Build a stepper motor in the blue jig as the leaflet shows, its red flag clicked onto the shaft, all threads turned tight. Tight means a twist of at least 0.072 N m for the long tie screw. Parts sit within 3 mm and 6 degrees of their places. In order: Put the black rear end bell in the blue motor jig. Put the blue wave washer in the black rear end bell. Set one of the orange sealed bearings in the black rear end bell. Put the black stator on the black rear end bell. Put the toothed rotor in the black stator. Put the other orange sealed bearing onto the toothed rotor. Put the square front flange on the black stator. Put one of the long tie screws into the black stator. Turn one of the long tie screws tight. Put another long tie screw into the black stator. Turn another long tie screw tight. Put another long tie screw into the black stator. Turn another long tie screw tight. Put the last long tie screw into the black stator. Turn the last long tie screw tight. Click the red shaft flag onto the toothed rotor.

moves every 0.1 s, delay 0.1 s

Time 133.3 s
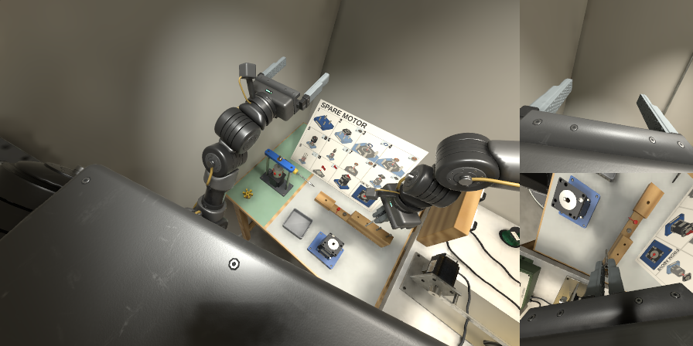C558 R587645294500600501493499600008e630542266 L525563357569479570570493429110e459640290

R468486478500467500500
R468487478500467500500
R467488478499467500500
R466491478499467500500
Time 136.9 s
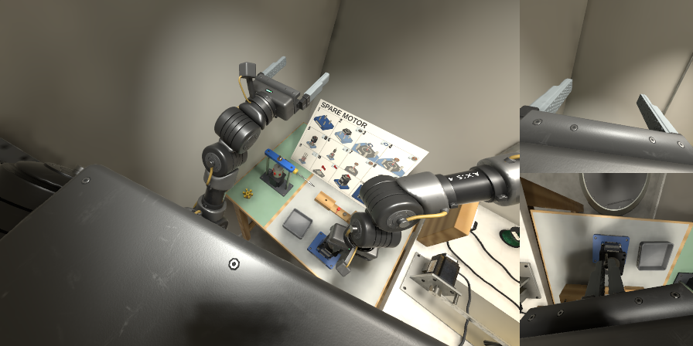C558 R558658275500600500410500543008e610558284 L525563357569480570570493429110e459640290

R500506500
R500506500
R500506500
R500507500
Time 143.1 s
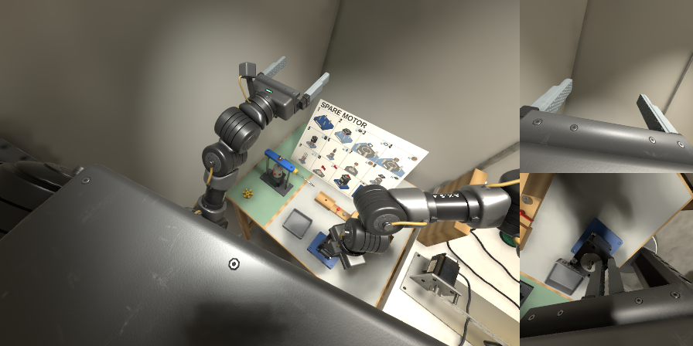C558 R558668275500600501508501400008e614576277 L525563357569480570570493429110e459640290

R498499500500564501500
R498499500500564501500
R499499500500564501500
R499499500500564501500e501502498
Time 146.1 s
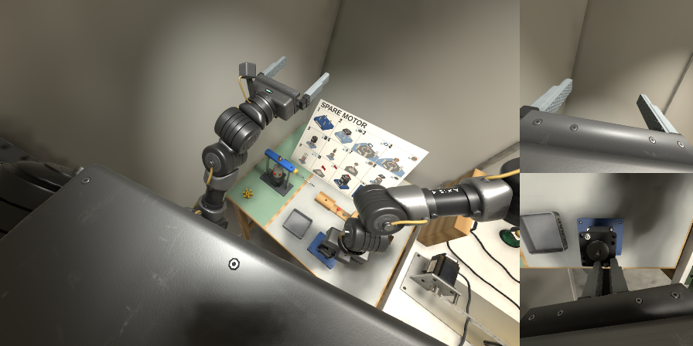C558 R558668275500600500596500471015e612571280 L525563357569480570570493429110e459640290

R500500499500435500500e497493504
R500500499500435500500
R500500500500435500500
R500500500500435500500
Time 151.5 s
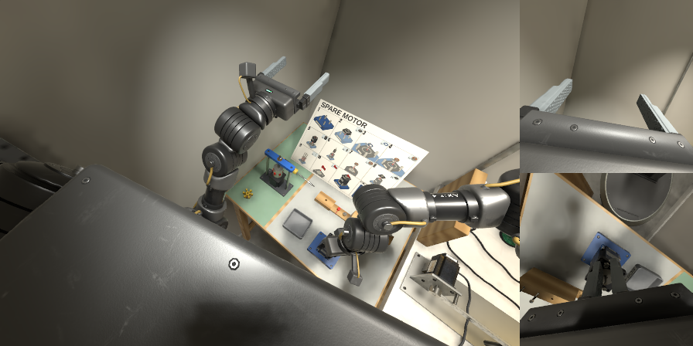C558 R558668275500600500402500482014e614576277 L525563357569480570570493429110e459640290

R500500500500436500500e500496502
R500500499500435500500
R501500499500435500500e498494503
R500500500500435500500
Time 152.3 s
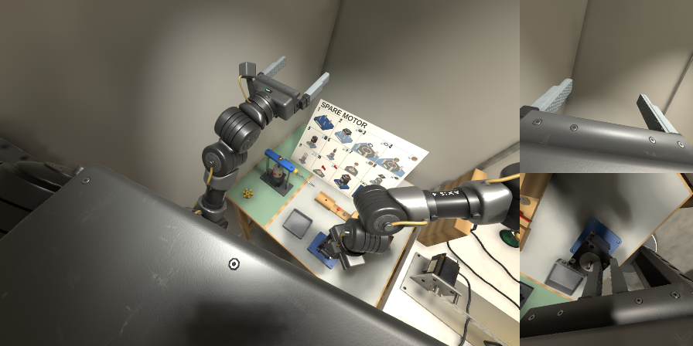C558 R558668275500600500538500408014e612572279 L525563357569479570570493429110e459640290

R500500499500435500500
R500500500500435500500e498495503
R500500500500435500500
R500500500500435500500
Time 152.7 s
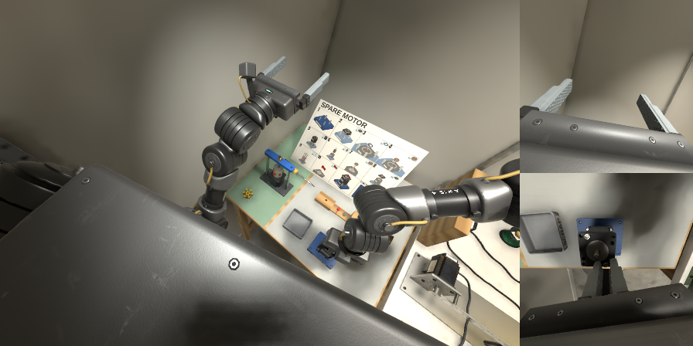C558 R558668275500600500596500472014e612571280 L525563357569480570570493429110e459640290

R500500500500435500500e497494503
R500500500500435500500
R500499500500435500500
R500500499500436500500
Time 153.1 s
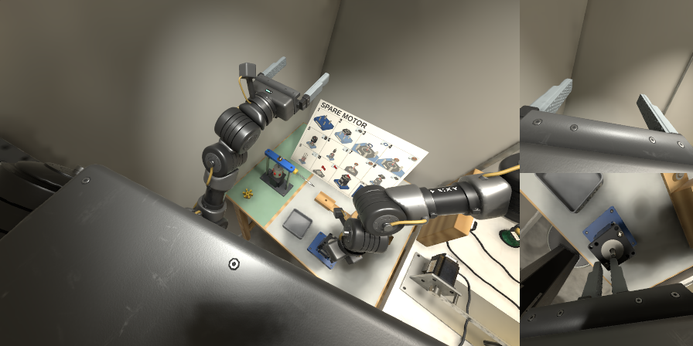C558 R558668275500600500581500558014e611569281 L525563357569480570570493429110e459640289

R500500500500436500500e498495503
R500500500500435500500
R500499500500435500500
R499500500500435500500e497495503
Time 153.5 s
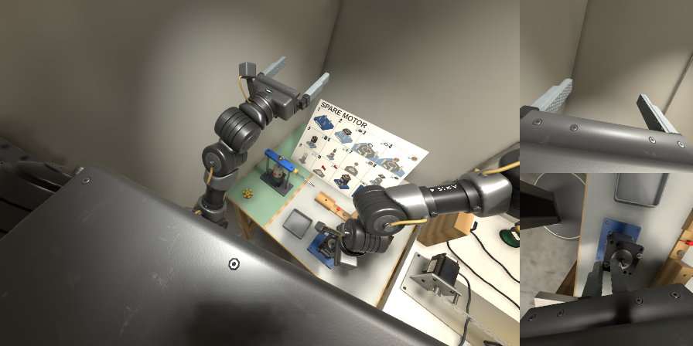C558 R558668275500600500517500599014e610567282 L525563357569480570570493429110e459640290

R499500500500435500500e501502499
R500500500500435500500
R501500500500435500500
R501500500500439500500
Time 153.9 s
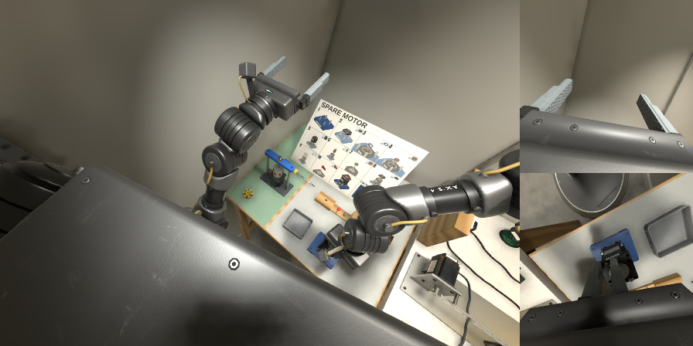C558 R558668275500600500434500575014e610567282 L525563357569480570570493429110e459640290

R500500500500460500500
R499500500500482500486
hold
hold
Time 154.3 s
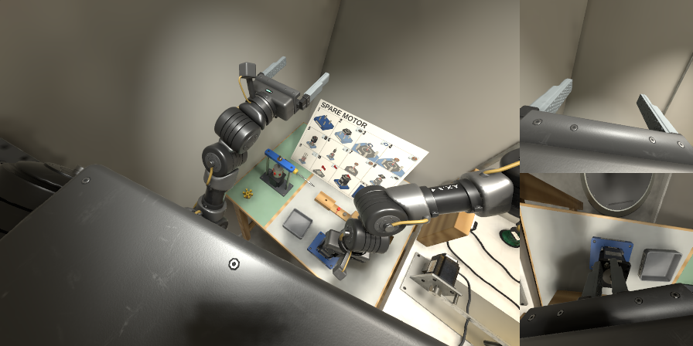C558 R558668275500600501407500536008e610567282 L525563357569480570570493429110e459640290

hold
hold
hold
R500500500500525500500
R500500500500550500500
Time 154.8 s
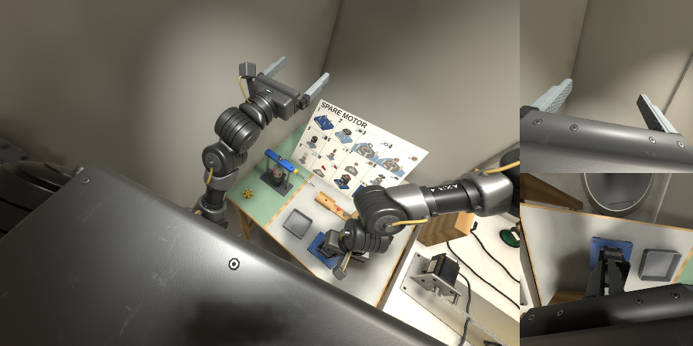C558 R558668275500600501411500546007e610567282 L525563357569480570570493429110e459640290

R500500500500564500500
R500500499500565500500
R501500499500565500500e502503498
R501500499500565500500
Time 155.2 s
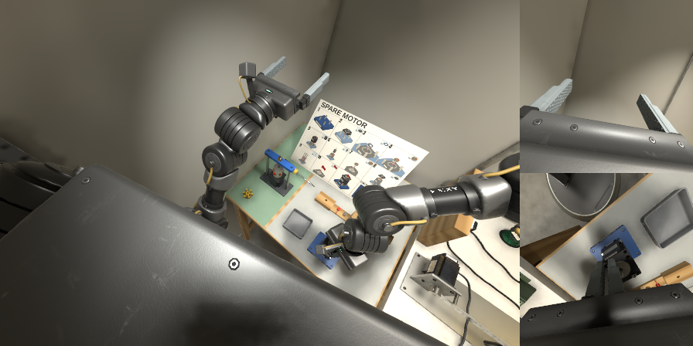C558 R558668275500600501479500598007e611569281 L525563357569480570570493429110e459640290

R501500499500566500500
R500500499500566500500
R500500499500565501500
R500500499500565501500e503503497
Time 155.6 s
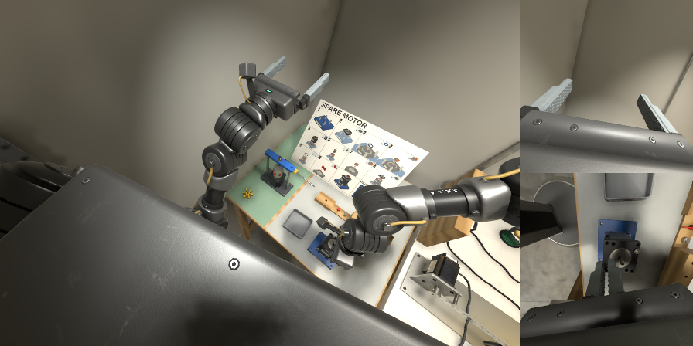C558 R558668275500600500564500577007e612572280 L525563357569480570570493429110e459640289

R500499499500565500500
R500499499500566500500
R500499499500566500500
R500499499500565500500e502504498
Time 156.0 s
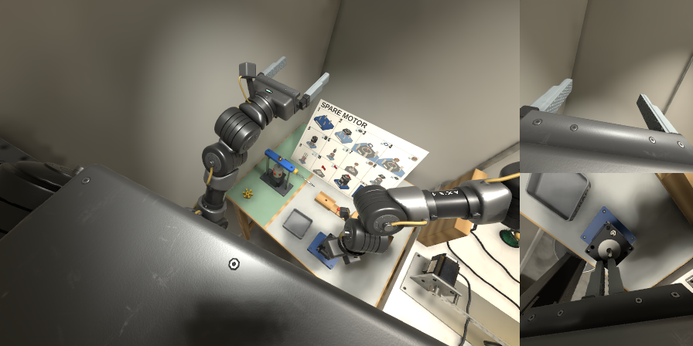C558 R558668275500600501600500498007e613573278 L525563357569480570570493429110e459640289

R500499499500565501500
R500499499500565501500
R499499499500565500500e501503499
R499499499500565500500
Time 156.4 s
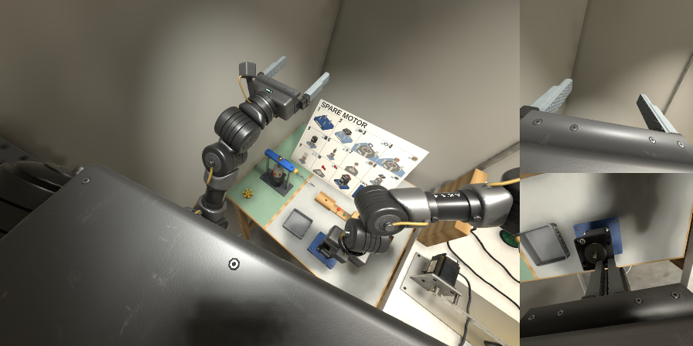C558 R558668275500600501569501428007e614575277 L525563357569480570570493429110e459640290

R499499499500566500500
R499499499500566501500e501502498
R499499499500565501500e498491504
R499499499500565501500
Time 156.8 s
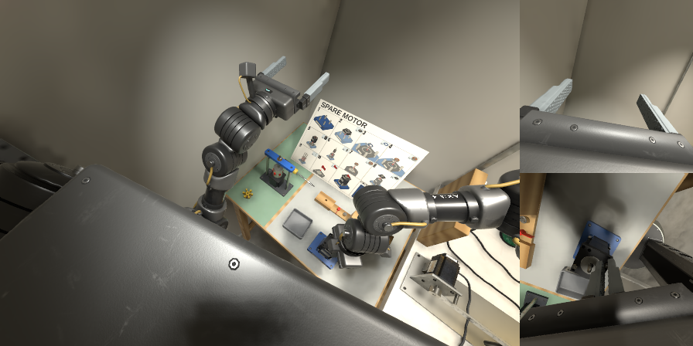C558 R558668275500600501486501401007e614576277 L525563357569480570570493429110e459640290

R499499500500565500500e499496503
R499499500500565500500
R499499500500565501500
R499499500500561501510
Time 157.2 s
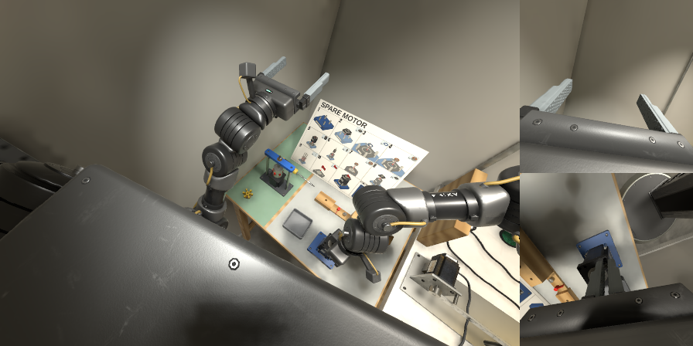C558 R558668275501600500414501449007e613575278 L525563357569480570570493429110e459640289

R499499500500540501507e502501498
R500499500500517500500
hold
R500500500500500500500
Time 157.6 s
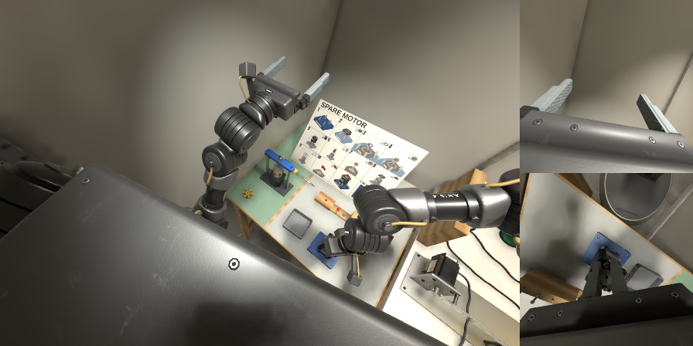C558 R558668275500600500400500493014e614576277 L525563357569479570570493429110e459640290

hold
hold
R500500499500475500500
R500500499500450500500
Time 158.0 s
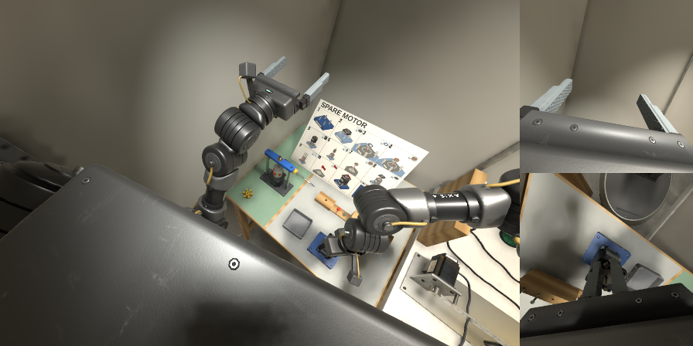C558 R558668275500600500401500483014e614576277 L525563357569480570570493429110e459640290

R500500500500436500500e498494503
R500500500500435500500
R499499501500435500500
R500500500500435499500
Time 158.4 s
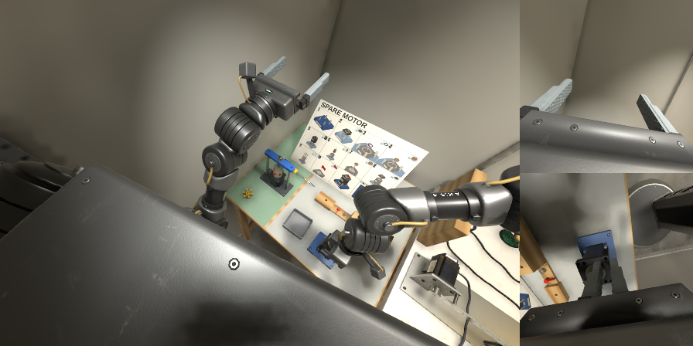C558 R558668275500600500451500413014e613574278 L525563357569480570570493429110e459640290

R500500500500435500500e498495503
R500500499500435500500
R500499500500435500500
R500500500500435500500
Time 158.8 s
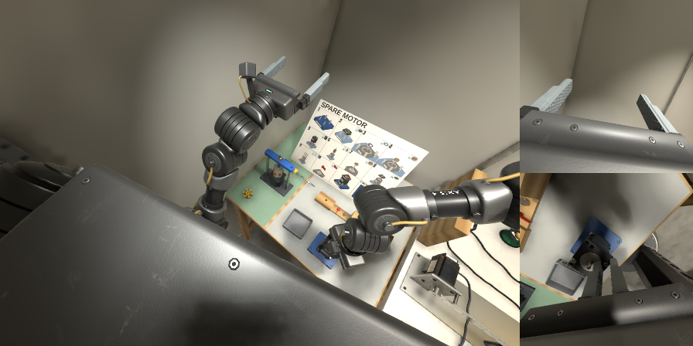C558 R558668275500600500537500407014e613572279 L525563357569480570570493429110e459640290

R500500500500435500500e496493504
R500500500500435500500
R500499500500435500500
R500500500500435500500
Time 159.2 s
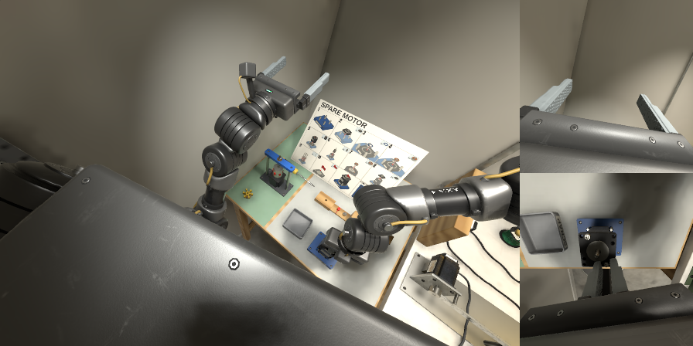C558 R558668275500600500596500471014e612570281 L525563357569480570570493429110e459640290

R500500500500435500500
R500500500501435500500e497493504
R500500500500436500500
R500500499500435500500
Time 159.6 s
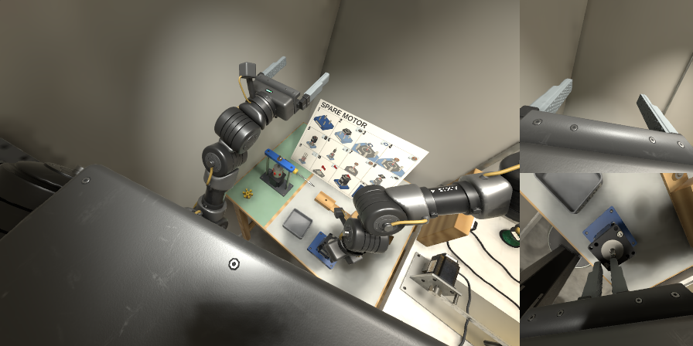C558 R558668275500600500582500557014e610568282 L525563357569480570570493429110e459640290

R500500500500435500500
R500500500500435500500
R500500500500435500500e495493504
R500499500500435500500e499495502
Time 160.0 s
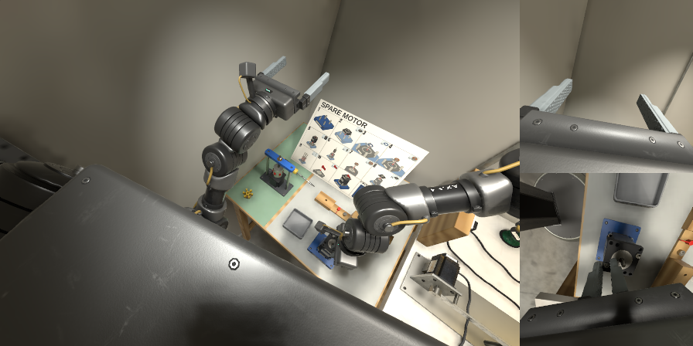C558 R558668275500600500518500598014e610567282 L525563357569480570570493429110e459640290

R500499500500435500500e502504497
R500500499500435500500
R500500499500435500500
R500500500500440500500
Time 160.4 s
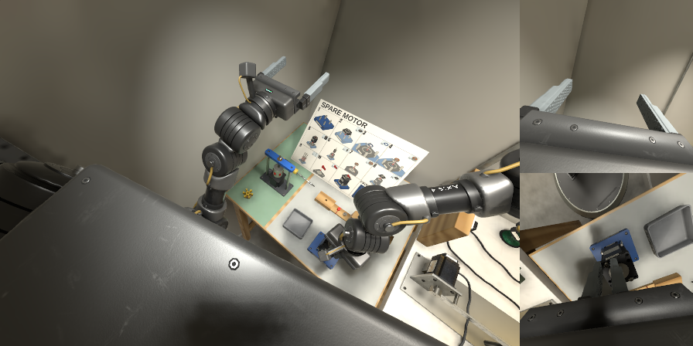C558 R558668275500600500426500567014e610567282 L525563357569480570570493429110e459640290

R499500500500460500500
R499500500500483500486
R500500500
hold
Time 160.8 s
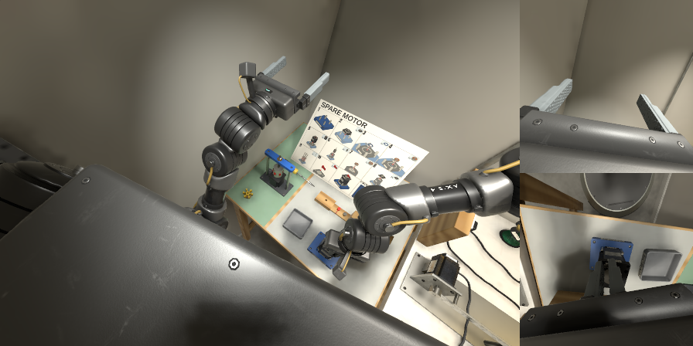C558 R558668275500600500407500537008e610567282 L525563357569480570570493429110e459640290

hold
hold
hold
R500500500500525500500
R500500500500550500500
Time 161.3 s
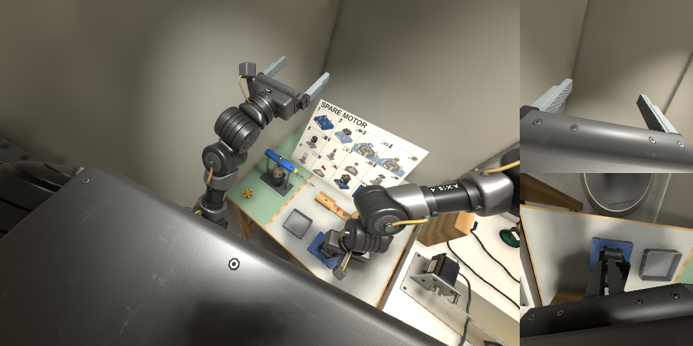C558 R558668275500600500408500540007e610567282 L525563357569480570570493429110e459640290

R500500500500563500500
R500500500500565500500e501502499
R500500500500565500500
R500500500500565500500
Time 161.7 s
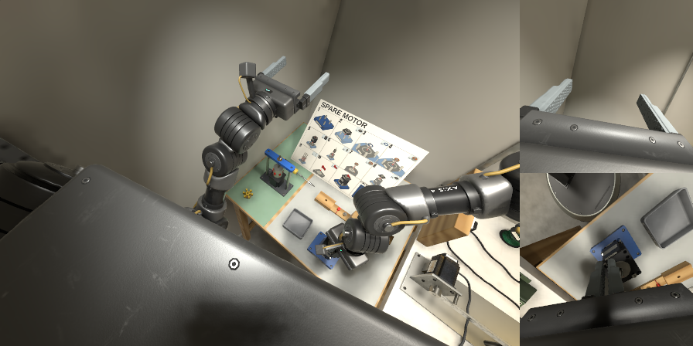C558 R558668275500600500480500598007e611569282 L525563357569480570570493429110e459640290

R501500500500565500500
R501500499500565500500
R500500499500566500500e502504498
R500500499500565500500
